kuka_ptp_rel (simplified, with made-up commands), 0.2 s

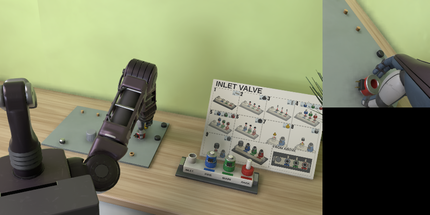R joints -47 147 -17 93 122 4 39, 522 -431 34, 0 0 -100, 95 -31 0, 48, tips 13 9 105, 20 69 105, 5 69 106, -8 34 55, -18 32 50. Torso joints 658. Base. Camera -637 -28 877, 79 -33 -51, -36 -93 5

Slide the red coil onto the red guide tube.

PTP_REL {A1 0.11, A2 0.04, A3 -0.19, A4 0.19, A5 0.02, A6 0.16, A7 -0.02}
GRIP(48.2)
